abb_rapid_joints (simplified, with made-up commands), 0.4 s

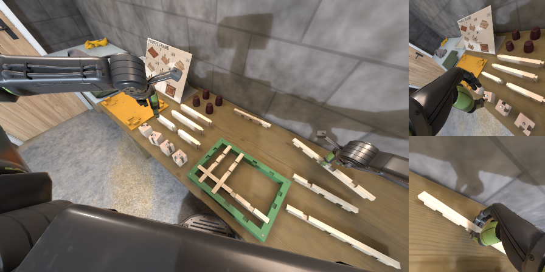R joints 92 73 -120 106 -140 62 -80, 459 -453 59, 1 0 -100, 70 -71 0, 13, tips 16 33 125, 22 62 125, 4 61 124, -10 40 67, -21 39 59. L joints 118 59 -111 128 66 -88 98, 440 262 255, 0 0 -100, -87 -50 0, 28, tips 15 -25 125, 23 -68 126, 6 -68 126, -10 -40 66, -22 -39 60. Torso joints 441. Base. Camera 96 13 602, 59 11 -80, 19 -98 0
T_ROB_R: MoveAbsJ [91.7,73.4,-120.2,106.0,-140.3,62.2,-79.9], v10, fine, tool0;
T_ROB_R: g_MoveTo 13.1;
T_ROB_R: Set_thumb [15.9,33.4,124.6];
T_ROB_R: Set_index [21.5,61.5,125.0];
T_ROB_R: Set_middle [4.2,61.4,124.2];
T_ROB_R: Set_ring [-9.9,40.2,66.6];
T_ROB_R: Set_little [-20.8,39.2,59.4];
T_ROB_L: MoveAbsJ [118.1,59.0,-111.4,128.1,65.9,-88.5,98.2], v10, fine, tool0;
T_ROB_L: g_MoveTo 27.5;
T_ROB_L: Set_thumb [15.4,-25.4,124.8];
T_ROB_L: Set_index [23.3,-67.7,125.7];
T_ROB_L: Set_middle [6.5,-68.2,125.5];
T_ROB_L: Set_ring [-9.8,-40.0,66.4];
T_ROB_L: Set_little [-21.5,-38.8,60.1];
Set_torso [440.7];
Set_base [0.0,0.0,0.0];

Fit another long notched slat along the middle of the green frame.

T_ROB_R: MoveAbsJ [93.5,74.6,-119.1,107.3,-138.5,64.0,-82.2], v40, fine, tool0;
T_ROB_R: g_MoveTo 0.5;
T_ROB_R: Set_thumb [16.0,49.6,119.2];
T_ROB_R: Set_index [21.0,54.8,123.0];
T_ROB_R: Set_middle [4.7,54.3,121.2];
T_ROB_R: Set_ring [-10.7,40.3,66.1];
T_ROB_R: Set_little [-21.3,38.8,59.3];
T_ROB_L: g_MoveTo 27.8;
T_ROB_L: Set_thumb [15.5,-25.5,124.8];
T_ROB_L: Set_index [22.9,-67.6,125.7];
T_ROB_L: Set_middle [6.5,-68.4,125.5];
T_ROB_L: Set_ring [-9.9,-40.4,66.2];
T_ROB_L: Set_little [-21.3,-38.9,59.7];
Set_base [-0.1,0.0,0.0];
